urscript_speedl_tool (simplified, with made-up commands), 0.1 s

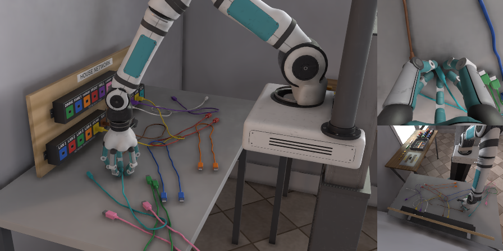R -194 691 1174, -1 100 6, 27 6 -96, 30, tips 0 -23 147, 22 -7 147, 14 19 147, -13 18 147, -22 -7 146. Base. Camera 707, 1 41 91, 100 -3 0

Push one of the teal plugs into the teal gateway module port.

speedl(in_tool([0.001, 0.002, 0.006, 0.00, 0.00, 0.00]), a=5)
rq_move(205)
set_thumb([0.000, 0.000, 0.000])
set_index([0.000, 0.000, 0.000])
set_middle([0.000, 0.000, 0.000])
set_ring([0.000, 0.000, 0.000])
set_little([0.000, 0.000, 0.000])
set_base([0.000, 0.000, 0.00])
